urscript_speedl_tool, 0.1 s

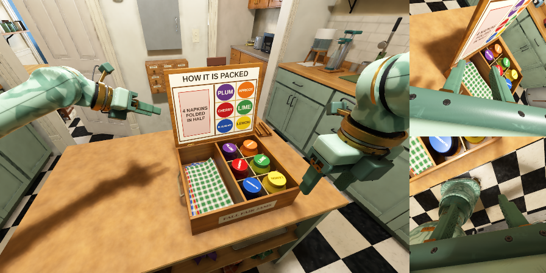R 244 276 189, -1 100 1, 99 1 12, 69. L -163 236 427, 67 56 50, 74 -40 -54, 42. Base. Head 0 38. Camera 550, 0 62 79, 100 0 0

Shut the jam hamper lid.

speedl(in_tool([-0.020, 0.089, 0.010, 0.00, 0.00, 0.00]), a=5) # right
rq_move(95) # right
speedl(in_tool([0.070, -0.015, 0.014, -0.40, 0.35, 0.34]), a=5) # left
rq_move(158) # left
set_base([0.000, 0.000, 0.00])
set_head([0.00, 0.00])
